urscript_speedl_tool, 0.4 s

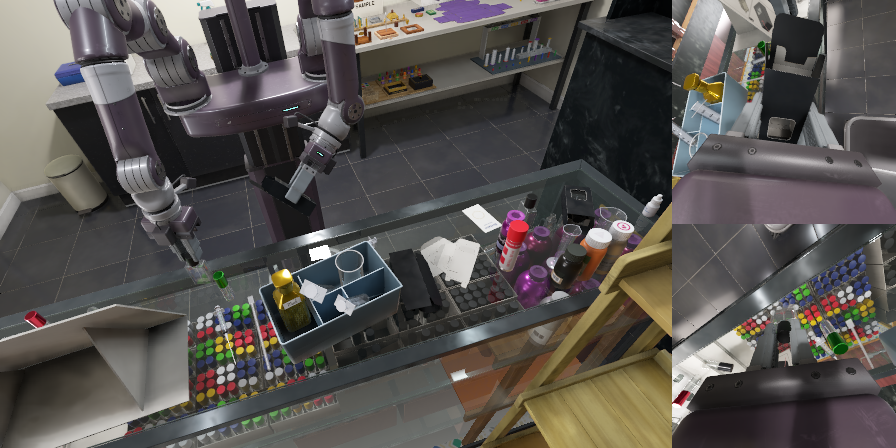R -393 587 534, -1 100 1, 99 1 -11, 21. L -160 530 640, -61 61 -50, -22 48 85, 55. Base. Camera 682, -8 70 71, 99 11 0

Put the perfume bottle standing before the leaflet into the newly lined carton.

speedl(in_tool([0.001, 0.002, -0.032, 0.00, 0.00, 0.00]), a=5) # right
rq_move(213) # right
speedl(in_tool([0.000, 0.000, 0.000, 0.00, 0.00, 0.00]), a=5) # left
rq_move(116) # left
set_base([0.000, 0.000, 0.000])
